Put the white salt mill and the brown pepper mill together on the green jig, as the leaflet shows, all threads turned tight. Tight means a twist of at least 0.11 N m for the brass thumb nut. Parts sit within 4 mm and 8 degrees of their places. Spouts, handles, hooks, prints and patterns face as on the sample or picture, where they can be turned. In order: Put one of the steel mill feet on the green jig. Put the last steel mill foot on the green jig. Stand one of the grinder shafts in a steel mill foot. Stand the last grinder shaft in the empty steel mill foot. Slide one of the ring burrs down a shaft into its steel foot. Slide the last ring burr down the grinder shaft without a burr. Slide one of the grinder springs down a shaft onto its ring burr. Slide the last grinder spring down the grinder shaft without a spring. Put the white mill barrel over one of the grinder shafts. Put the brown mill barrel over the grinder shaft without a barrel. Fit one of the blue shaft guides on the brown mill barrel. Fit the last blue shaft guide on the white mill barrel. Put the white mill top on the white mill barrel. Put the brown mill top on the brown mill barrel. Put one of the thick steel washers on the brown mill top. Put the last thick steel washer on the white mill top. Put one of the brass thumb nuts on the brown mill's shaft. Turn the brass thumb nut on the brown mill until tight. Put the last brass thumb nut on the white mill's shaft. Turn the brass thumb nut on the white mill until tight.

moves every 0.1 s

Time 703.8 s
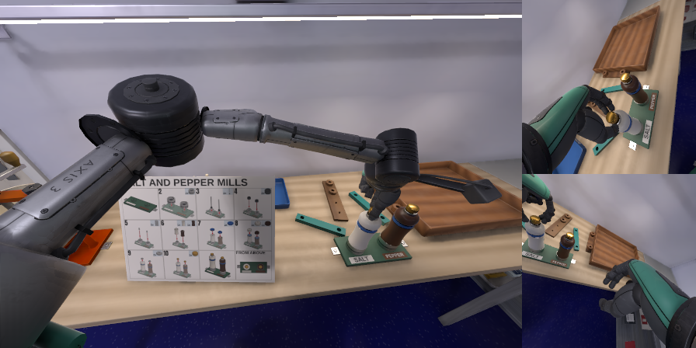C537 R625557275500600500522500598028t515525625i524568625m507568625r490540566l478539560e616537172 L569580317500600500443501418027t515474624i524432625m506432625r490460565l479461558e467518304

L501500501500450501500e537526491
L500501500500456501500t500498500m500501500r500500501l500499502e537536490
L500500500499466501500t500495500i500504500m500505500
L499501500499477502500t500495500
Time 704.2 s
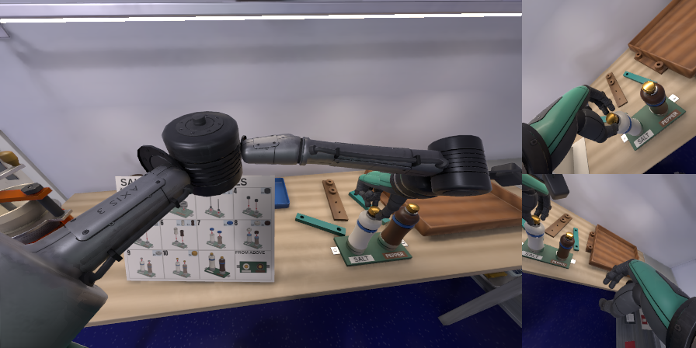C537 R625556275500600500522500598028t515525625i524568625m507568625r490540566l478539560e615537172 L569579317501600500497500400022t515471625i524434625m506435625r490460566l479461560e480528300

L499501499500492501500t500495500i500504500m500505500
L499501499500507501500t500500499i500504500m500505500
L498500500500522500500t500501500m499500500
L498500500499534500500i500504501m500499500
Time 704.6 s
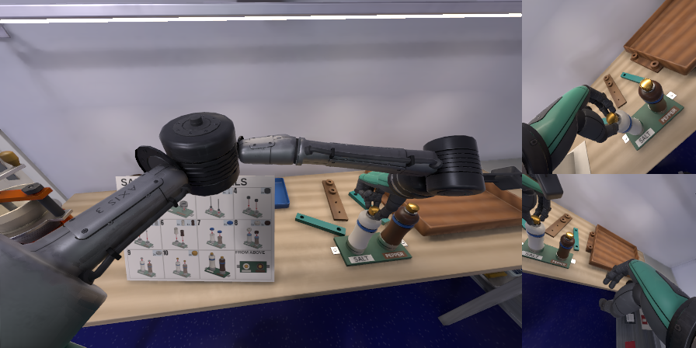C537 R624556275500600500522500598028t515525625i524568625m507568625r490540566l478539560e615537172 L569579317500600501480500402020t516472625i524438625m506437626r490460566l479461560e479529301

L498500500499544500500i500505500
L499499500500551499500t500495499i499501499m500503499l500500499
L499499500500553499500t500490497i499502498m500506498r500499498l500500498
L499500500500553499500t501485496i499504498m500508497r500500497l501500497e472511507
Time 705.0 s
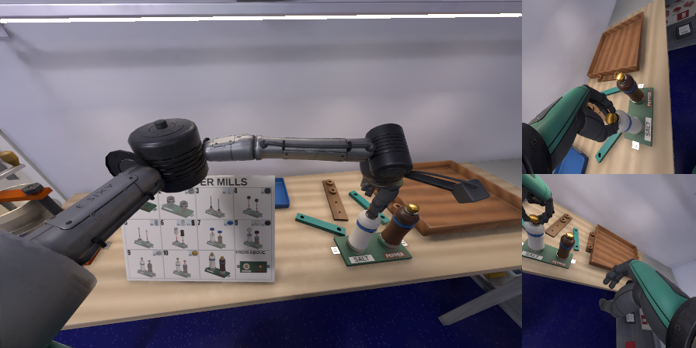C537 R625556275500600500522500598028t515525625i524568625m507568625r490540566l478539560e616537172 L568580317498600500419499441017t516470624i524438625m506438625r490460565l478461559e464533307

L500499500500551499500t500487496i499506498r500500497e482507504
L500499501500549498500r500500497l501499497
L500499501499548499500t499489497i499506498r500500497
L499499501499549499500r500500497l500500498
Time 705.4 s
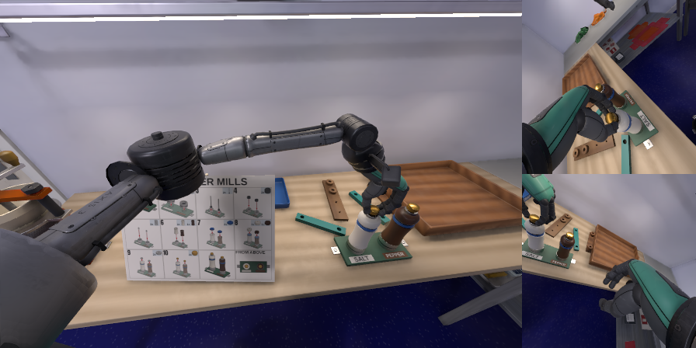C537 R625556275500600500522500598028t515525625i524568625m507568625r490540566l478539560e616537172 L568579317499600501400499509016t516470624i524439625m507438625r490460561l479460555e461538307

L499500500499549499500r500500497l500500498e527510492
L500500499499546499500e534496489
L500500499500540499500t499492498i499504499m499505498e538486488
L500499499500529499500t500498500i500501500m500501500r500500501l500500501e530486488
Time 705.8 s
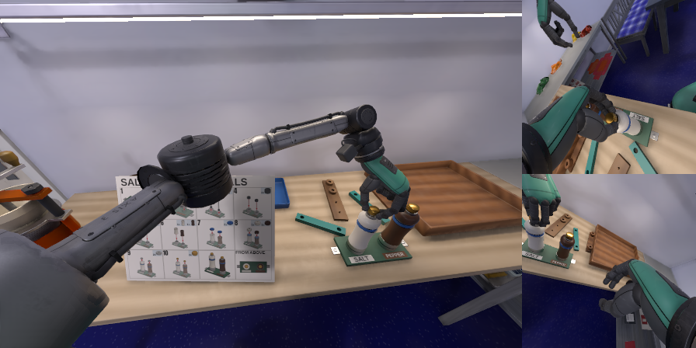C537 R624556275500600500522500598028t515525625i524568625m507568625r490540566l478539560e615537172 L568580317500600500424500565017t516470624i524439625m506438625r490460559l479460554e474538303

L500499500500516499500t500501500i500499500m500499500
L500499500500501500500t500501500i500498500m501498500
L499499500500486500500t500502500i500498500m500498500e484496509
L499500501501472501500t500502500i500498500m500497500
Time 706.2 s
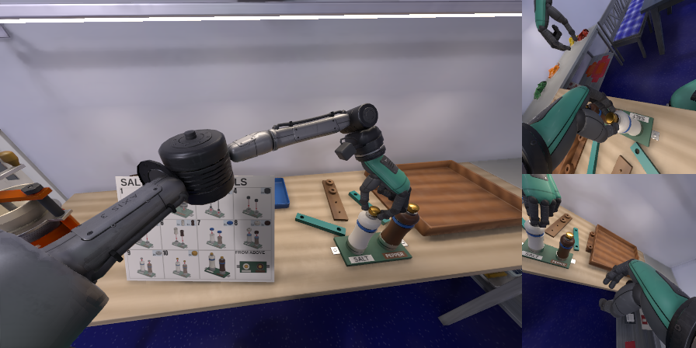C537 R624556275500600500522500598028t515525625i524568625m507568625r490540566l478539560e615537172 L568579317500600500421500561021t516472624i524436625m507435625r490460560l478460555e475535303

L499499501500463501500t500503500i500497500m500497500
L500499499500458500500t500502500
L501498499500455499500
L501499499500455499500i500499500
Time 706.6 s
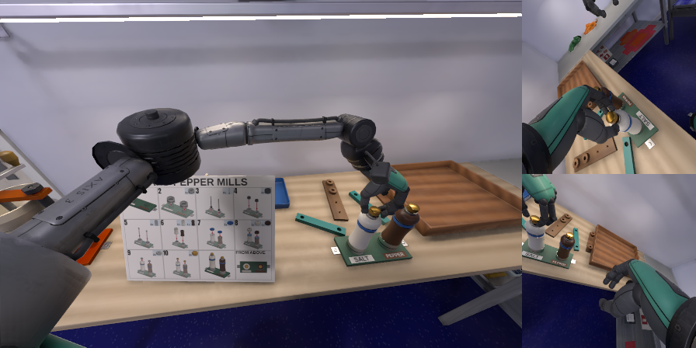C537 R625556275500600500522500598028t515525625i524568625m507568625r490540566l478539560e616537172 L568579317500600501400500503026t516474624i524434625m507433625r490460560l478460555e462529307

L501499499499456500500r500500501l501500501
L501499498499456500500t499500500i500499500m500499500r500500502l500500502
Re500499500 L501499499499454501500i500499500r500499503e512483494
L501500500500452501500i500499500r500499503l500500502
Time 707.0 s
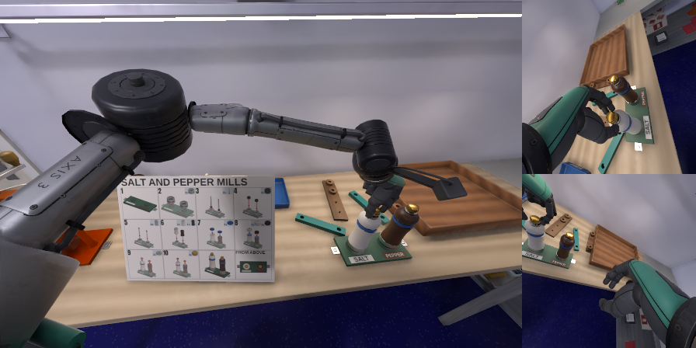C537 R625556275500600500522500598028t515525625i524568625m507568625r490540566l478539560e615537172 L568580317499600500419499441027t516474624i524433625m507432625r490460563l478460556e462517305

L501500500500449500500r500500502
Re500500500 L501500501500447500500r500500502l500500502e535509490
L501500501500450501500r500500502e534531493
L500501500499457501500t500497500i500503500m499503500l501501502e534537492
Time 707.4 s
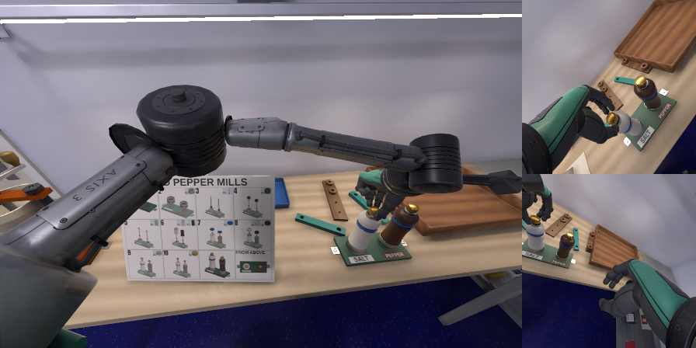C537 R625556275500600500522500598028t515525625i524568625m507568625r490540566l478539560e615537172 L569579318501600500471501404027t515474624i524432625m507432625r490460565l478460558e475521302

L499501500499468501500t500495500i500505500m499506500
L499501499499479501500
L500500499500489501500t500495500i500505500m500506500
Lt500501500i500503500m500506500
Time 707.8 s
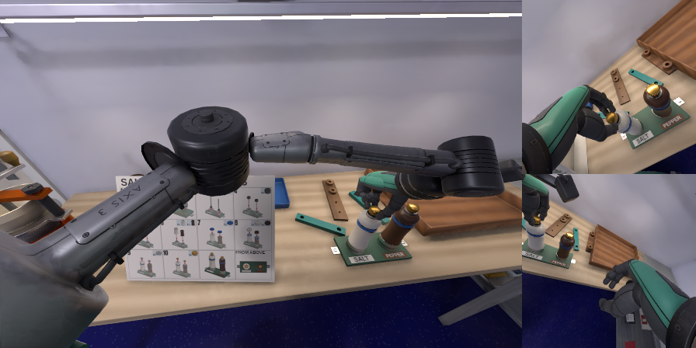C537 R625556275500600500522500598028t515525625i524568625m507568625r490540566l478539560e615537172 L569579317500600500505500400019t515471625i524437626m506438626r490460566l479461560e483527298

Lt500497499i499501500m500502499
Lt501491497i499502499m500502498r500500498l500500499
Lt502485496i499504498m500503497r500500497l500500497
Lt501488497
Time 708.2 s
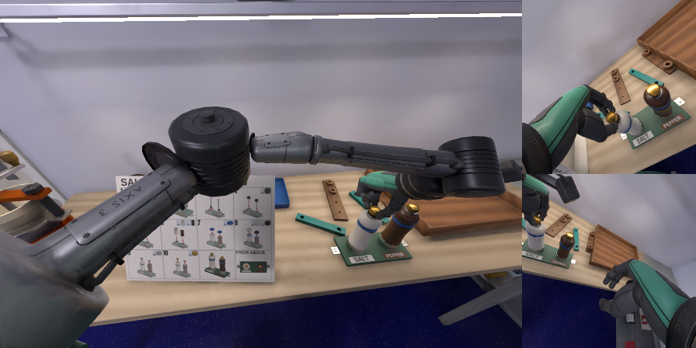C537 R625556275500600500522500598028t515525625i524568625m507568625r490540566l478539560e615537172 L569579317500600500505500400017t515470624i524437625m506438625r490460564l479461558e484527298

Li499506498m500505498r500500497l501500497
L499500500500501500500m500506498r500500497
L499500500500507500500t501489497l501499498
L499499500500514500500r500500497l500500498
